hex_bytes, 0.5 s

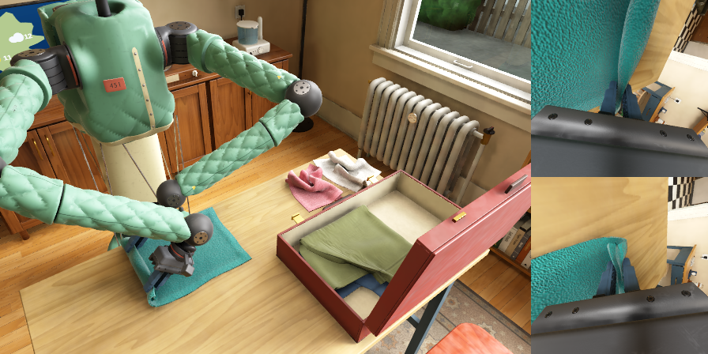R -305 904 633, -61 68 -40, -56 -73 -38, 13. L -397 906 772, -60 68 -41, -57 -73 -38, 12. Base. Camera 939, 0 63 78, 100 -1 0

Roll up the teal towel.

8047C87AB60F81D7FCE1D7FD7CE7A760C7EA7FFE5C800800800
